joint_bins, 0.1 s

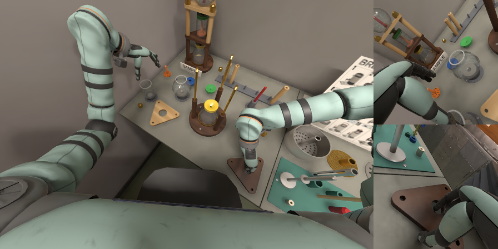R joints 82 60 -106 127 -105 88 49, 239 -227 792, 1 -14 -99, -100 -9 0, 29, tips 13 11 104, 13 68 105, 5 37 62. L joints 47 20 5 108 95 -140 43, 531 185 972, 0 0 -100, -77 64 0, 81, tips 13 10 103, 18 -89 104, 3 -90 105. Torso joints 219. Base. Head 4 55. Camera 142 4 1320, 43 4 -90, 7 -100 -1

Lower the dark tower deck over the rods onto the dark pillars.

128 128 128 128 128 128 128 69 128 130 128 128 126 128 128 128 128 128 128 128 128 128 128 128 255 128 128 128 128 128 128 128 128 128 128 128 128 128 128 128
